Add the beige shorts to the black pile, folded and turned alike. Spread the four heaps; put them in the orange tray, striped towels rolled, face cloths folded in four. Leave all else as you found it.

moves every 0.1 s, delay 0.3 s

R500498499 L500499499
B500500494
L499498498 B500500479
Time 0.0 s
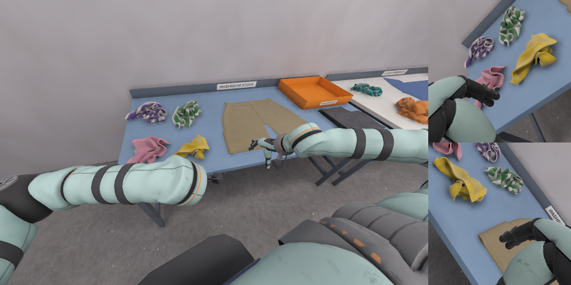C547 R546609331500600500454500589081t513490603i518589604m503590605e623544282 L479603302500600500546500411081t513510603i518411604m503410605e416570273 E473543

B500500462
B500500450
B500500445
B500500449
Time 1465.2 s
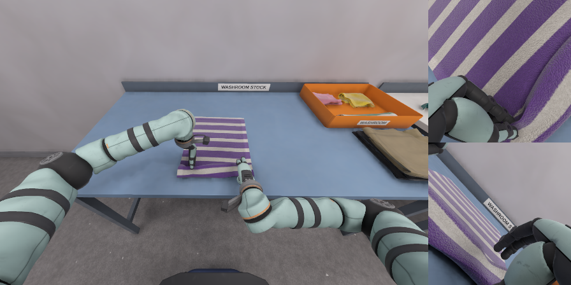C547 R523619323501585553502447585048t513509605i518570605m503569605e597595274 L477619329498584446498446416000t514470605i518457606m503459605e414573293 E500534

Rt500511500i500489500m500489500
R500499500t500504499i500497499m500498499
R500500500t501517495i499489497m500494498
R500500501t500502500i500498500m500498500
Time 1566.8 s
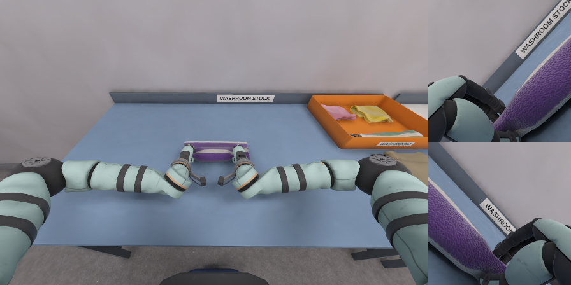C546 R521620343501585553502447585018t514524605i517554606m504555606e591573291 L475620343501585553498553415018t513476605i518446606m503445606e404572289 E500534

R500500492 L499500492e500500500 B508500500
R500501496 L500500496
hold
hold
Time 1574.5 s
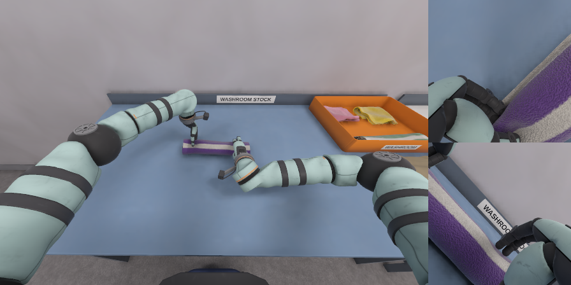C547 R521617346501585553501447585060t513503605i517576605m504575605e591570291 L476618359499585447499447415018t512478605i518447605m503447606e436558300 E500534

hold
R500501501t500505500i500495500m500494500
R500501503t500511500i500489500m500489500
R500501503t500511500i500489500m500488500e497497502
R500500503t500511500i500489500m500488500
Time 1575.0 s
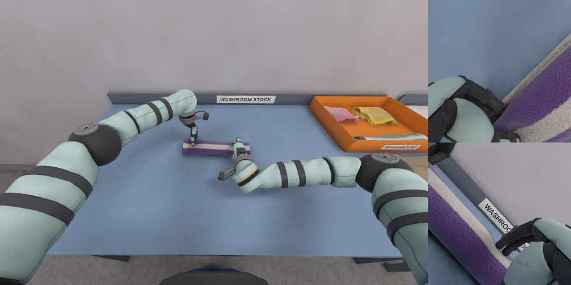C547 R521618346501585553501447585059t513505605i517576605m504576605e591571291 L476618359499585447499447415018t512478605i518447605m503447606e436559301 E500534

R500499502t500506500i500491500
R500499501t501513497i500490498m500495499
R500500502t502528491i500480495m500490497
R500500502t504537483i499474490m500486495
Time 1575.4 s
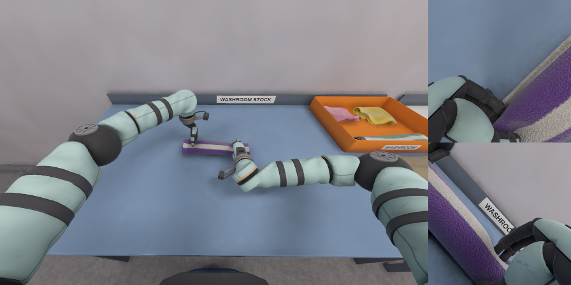C547 R522619347501585553502447585035t513516605i517564606m504563605e591570291 L476618359499585447499447415018t512478605i518447605m503447606e436559300 E500534

R500500502i499476491m500486496
R500500502t503524488i500479492
R500500502t502518492i502482494m500490497
R500500503t502514495i502484496m501492498
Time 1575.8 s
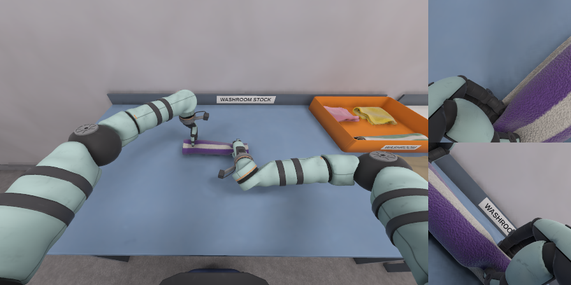C547 R522619349501585553501447585013t514532601i516556604m504557604e590570291 L476618359499585447499447415018t513478605i518447605m503447606e436559301 E500534

R500500503t500510497i500487497m500493498
R500501503t499506499i500490498m500494499
Rt499504499i499492498
Rt499502500i500494499m500496500
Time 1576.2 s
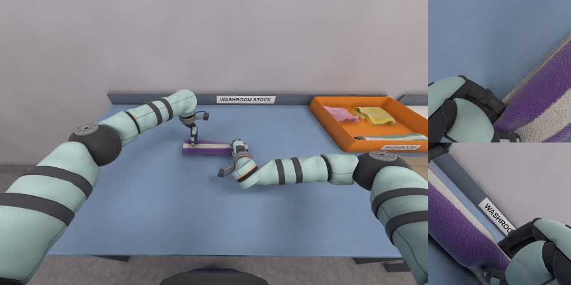C547 R522619350501585553501447585013t515531602i518556605m504557605e590570292 L476618360499585447499447415018t513478605i518447605m503447606e436559301 E500534

Rt499501500i500495499
Rt499500500i500496499m500497499
R500501500t498500500i500497499
Rt498500500m500498499
Rt499500501i500498500
hold
Rt499501500
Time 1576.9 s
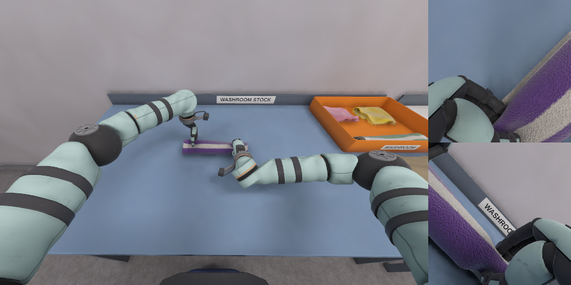C547 R522619351501585553502447585019t514525604i517556605m504556605e590570292 L476618360499585447499447415018t513478605i518447605m503447606e436559301 E500534

hold
Rm500498500 L499499499501500500500t500503500i500494501m500494501
L499498500503500500500t500513500i500484501m500484501
L499498500505500500500t500518500i500479500m500480500
L499497499507500499500t500517499i500483499m500483499
Rt500501500 L500496499509500499500t500514499
L500495499511500500500t500509498m500495499
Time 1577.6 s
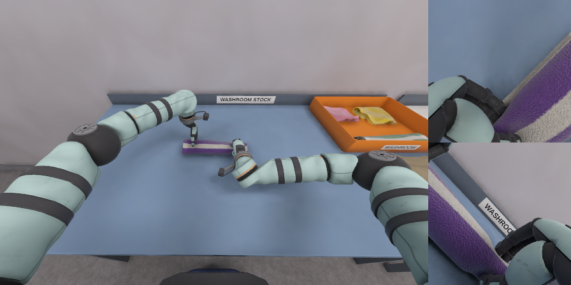C547 R522620351501585553502447585021t513523604i517556606m504556606e590570292 L476618360499586448499448414027t513481605i518442606m503442606e435558301 E500534

L499494499512500500500t500505499
Ri500499500 L499493498513500499500t500499500
L500492497514500499500t500497501e483492496
L500490496514500500500t500496501
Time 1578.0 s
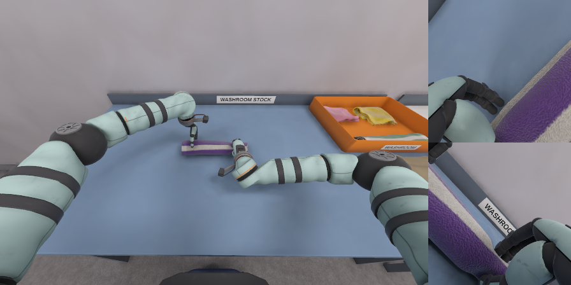C547 R522620351501585553501447585021t513523605i517556606m504556606e590570292 L476617360499592461498461408062t513499604i518425605m503425606e427557300 E500534

L500487495513500500500
L500485494511500499500
L500483494510500499500
L500485493510500500500
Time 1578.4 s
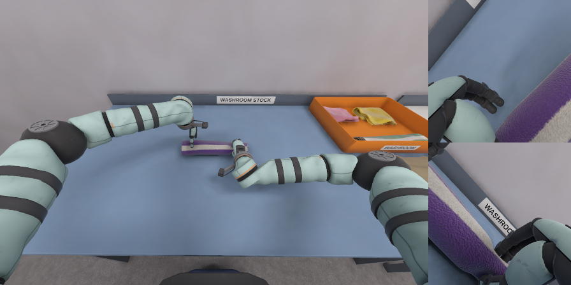C546 R522620351501585553501447585022t513522605i517556606m504556606e590570292 L476615360499598481498481402062t513499605i518425605m503424605e419554298 E500534

L500490489511500500500
L499494486513500500500
L499495485514500500500
L500496485514500500500
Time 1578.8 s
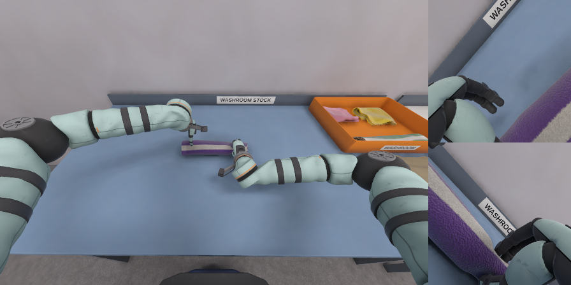C546 R522620351501585553501447585022t513522605i517556606m504556606e590570292 L476608358500600498498498400060t513497605i518425605m503424605e413551296 E500534

L500499487514500500500
L500502490514500500500
L500503491513500500500
L500504491513500500500
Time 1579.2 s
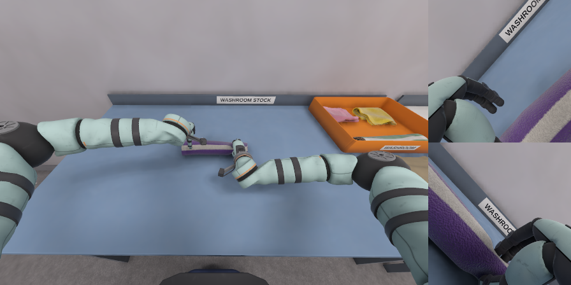C546 R522620351501585553501447585022t513522605i517556606m504556606e590570292 L476606353500598520498520402060t513497605i518425605m503424605e407552293 E500534

L500509491515500500500e498519497
L500512491516500499500e500522497
L500508494510500499500
hold
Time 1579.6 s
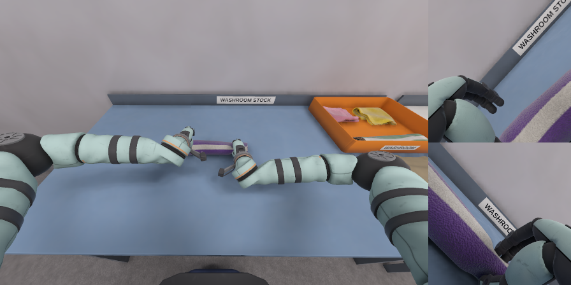C546 R522620351501585553501447585022t513522605i517556606m504556606e590570292 L476607350500592540498540408060t513497605i518425605m503424605e405558292 E500534

hold
hold
hold
L500503500
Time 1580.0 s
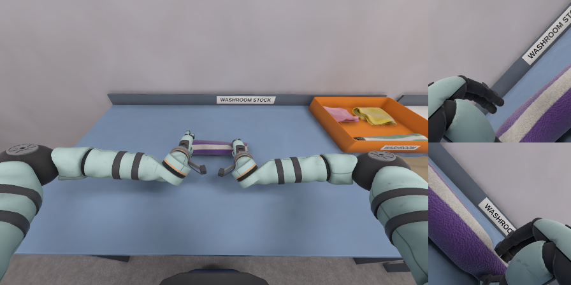C546 R522620351501585553501447585022t513522605i517556606m504556606e590570292 L476610348502585553499553415060t513497605i518425605m503424605e404564291 E500534

L500507500
L500509500
L500509500
L500508500
L501508500
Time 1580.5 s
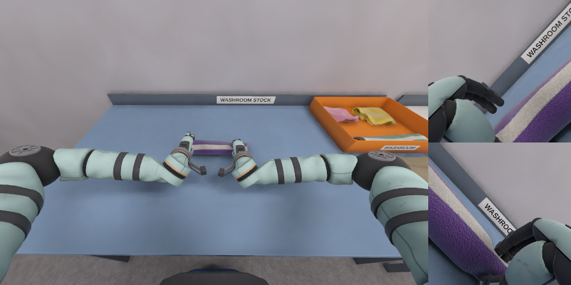C546 R522620351501585553501447585022t513522605i517556606m504556606e590570292 L476612348501585553499553415060t513497605i518425605m503424605e405565291 E500534

L500508500
L500507500
L500504499
hold
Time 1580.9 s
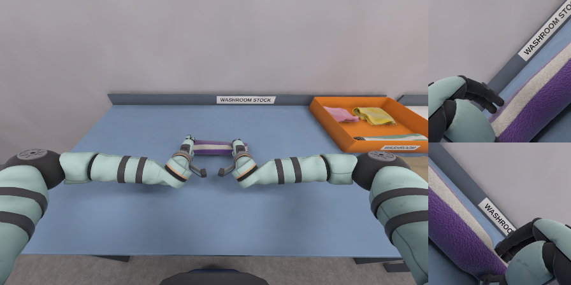C546 R522620351501585553501447585022t513522605i517556606m504556606e590570292 L476617348501585553499553415060t513497605i518425605m503424605e405568290 E500534

Lt500501499
Lt500502499i499500500
Lt500500499i499503500m500503500
L500500501t500494500i500509500m500508500
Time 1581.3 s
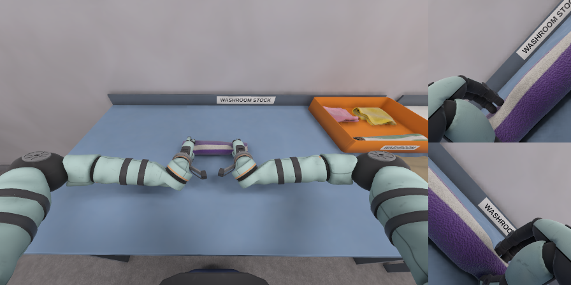C546 R522620351501585553502447585022t513522605i517556606m504556606e590570292 L476619348501585553499553415059t513495605i518424605m503424605e405569290 E500534

L500500502t500489500i500512500m500512500
L500500503t500487500i500512500m500512500e503497503
L500500502t500488500i500512500m500512500
L500500502t500493500i500508500m500507500
R500500500 L500500502t501487498i500510498m500505499
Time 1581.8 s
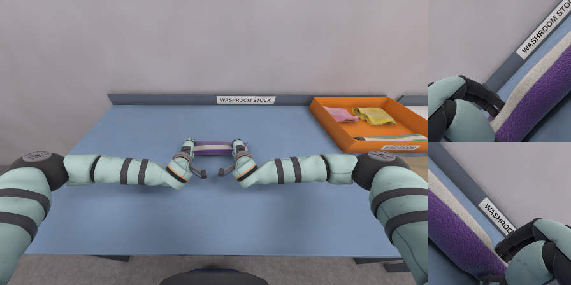C546 R522620351501585553501447585022t513522605i517556606m504556606e590570292 L476619349501585553499553415044t513489604i518432605m503432605e406569290 E500534

L500500502t503473491i499519494m500510497
L500500503t504464483i499526490m500514495
L500500503t504470485i499522491
L500500502t503477489i499519493
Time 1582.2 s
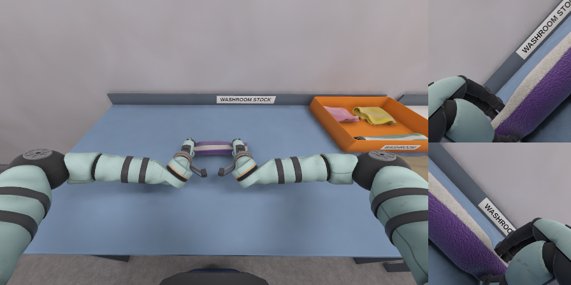C547 R522620351501585553501447585022t513522605i517556606m504556606e590570292 L476619350501585553499553415024t513478604i518442605m503441605e406568291 E500534

L500501502t502482493i498515495m501508498
L500501502t501487496i499512497m501507499
L500501503t500491498i499509498m500506499
L500501503t500494499i499507499m500505499
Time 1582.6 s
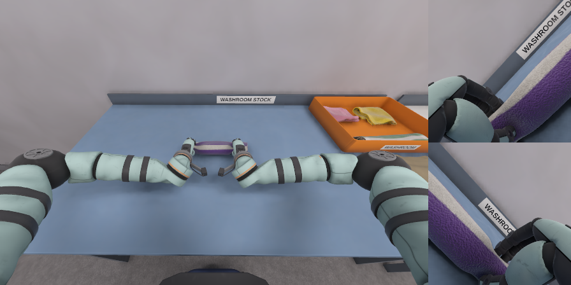C547 R522620351501585553501447585022t513522605i517556606m504556606e590570292 L476619351501585553499553415012t514470602i519446604m503445604e407568291 E500534

Lt500496499i499506499m500504499
Lt500497499i499505499
Lt500498499i499504499m500503499
Lt500498500i500503500
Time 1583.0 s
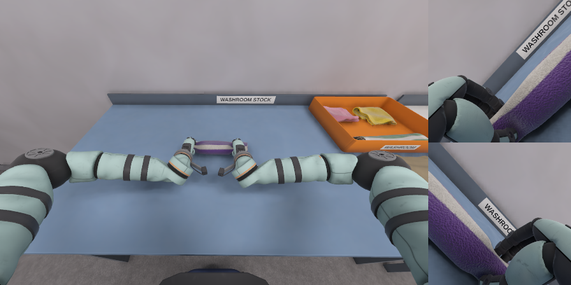C547 R522620351501585553501447585022t513522605i517556606m504556606e590570292 L476619353501585553499553415015t513473604i518446605m503445605e407568292 E500534

Lt500499500m500502500
Li500502500
Lt499498500
hold
R500500500499500500500 L500501501499500501500t499498500
R500498503495500500500 L500498503495500501500
R500495505490500500500 L499495505491500500500
R501493506488500500500 L499494506489500500500
R501492507488500500500e497481505 L500493506488500500500e504481505
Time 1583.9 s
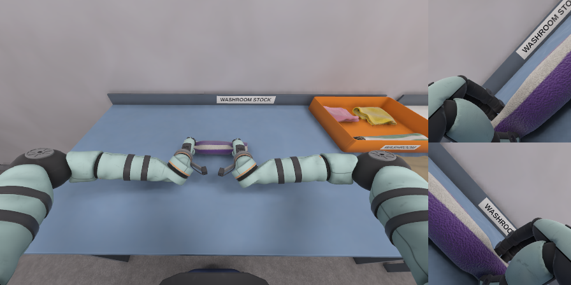C547 R522619351501585553501447585022t513522605i517556606m504556606e590570292 L476619353501585553498553415018t513477605i518446606m503446606e407568292 E500534

R500490506488500501500e496480505 L500490506488500500500
R500488505488500501500 L500488506488500501500
R500488505488500500500 L501487505487500501500
R500487505488500500500 L501486505487500500500
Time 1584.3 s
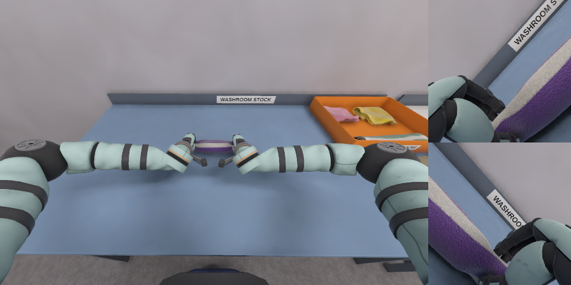C547 R522617353501592539501461592021t513522605i517555606m504556606e590563293 L476618354501592539498539408019t513478605i518447606m503446605e408561293 E500534

R500485504489500500500 L500485504489500500500
R500483502490500500500 L500484503491500500500
R500483501491500501500 L500483502491500500500
R500483501492500500500 L500483501491500500500
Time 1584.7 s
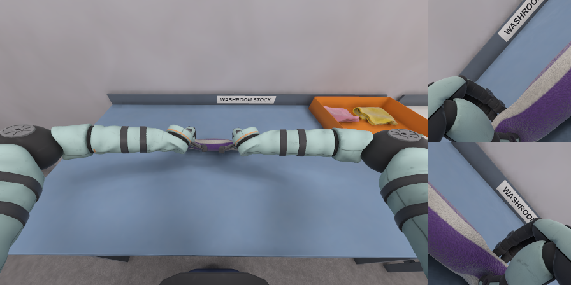C547 R522613355500598521502479598021t513522605i517556606m504555606e588556295 L476613357500598520498520402019t512478605i518447606m503446605e410553294 E500534

R500483501493500500500 L500483500494500500500
R500484499495500500500 L500483498496500501500
R500484498497500500500 L500483497496500501500
R500484497497500500500 L500485498497500500500
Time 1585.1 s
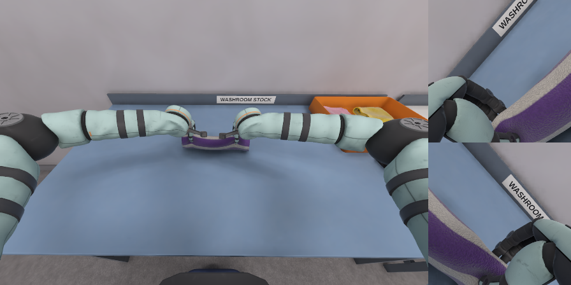C547 R522607356500600507502493600021t513522605i517556606m504555606e587550295 L476607358501600506498506400018t512478605i518447606m503447605e411547295 E500534

R500490498 L500490498
R500496499 L500496498499500500500
hold
hold
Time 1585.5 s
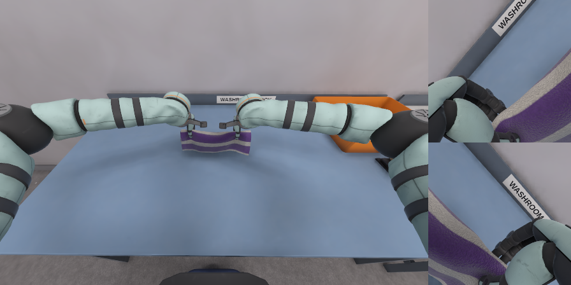C547 R522600355500600500502500600021t513522605i517556606m504555606e587546295 L476600357500600500498500400018t512478605i518447606m503447605e412543295 E500534

hold
hold
hold
hold
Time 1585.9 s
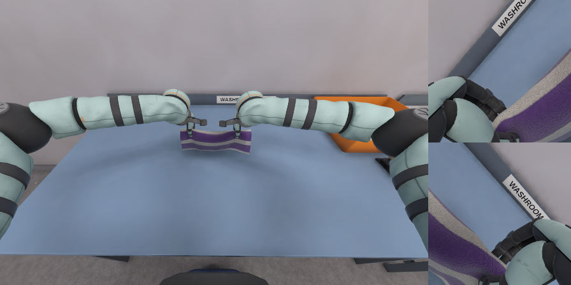C547 R522600355500600500502500600021t513522605i517556606m504555606e587545295 L476599357500600499498499400018t512478605i518447606m503447605e412542295 E500534

hold
hold
hold
hold
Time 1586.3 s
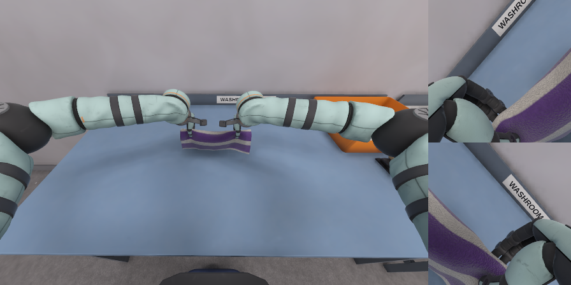C547 R522600355500600500502500600021t513522605i517556606m504555606e587545295 L476599357500600500498499400018t512478605i518447606m503447605e412542295 E500534

hold
hold
hold
hold
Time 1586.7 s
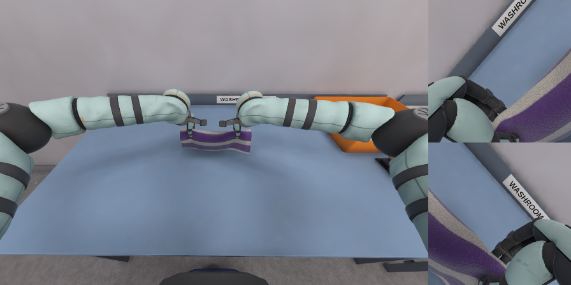C547 R522600355500600500502500600021t513522605i517556606m504555606e587545295 L476599357500600499498499400018t512478605i518447606m503447605e412542295 E500534

hold
hold
hold
hold
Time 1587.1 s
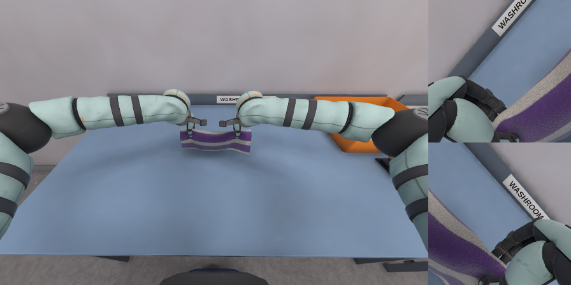C547 R522600355500600500502500600021t513522605i517556606m504555606e587545295 L476599357500600499498499400018t512478605i518447606m503447605e412542295 E500534

R500487503501500500500 L500487502502499500500
R500476508503499500500 L500476505503499500500
R501473509504499500500 L500473506504499500500e504487500
R501474509504499500500 L501474506504499500500
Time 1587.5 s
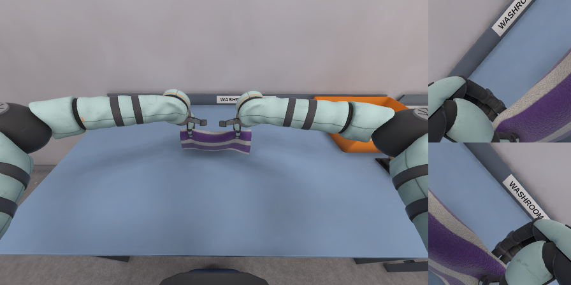C547 R522600355500600500502500600021t513522605i517556606m504555606e587545295 L476599357500600499498499400018t512478605i518447606m503447605e412542295 E500534

R501477509503499500500 L501476506503499500500
R500479508503499500500 L500480507502500500500
R500482507e496492500 L500482507502500500500
R500482507502500500500 L500482507503500500500
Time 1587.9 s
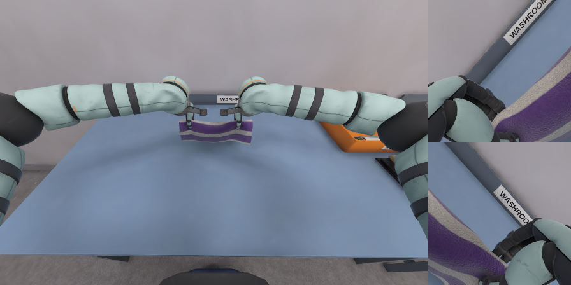C547 R522589360500600505500495600021t513522605i517556606m504555606e586541295 L476589360500600505500505400018t512478605i518447606m503447605e413537294 E500534

R500481506503500500500 L500482506503500500500
R500483506503501500500 L500483506502500500500
R500489504 L500489503
L500495500501500500500
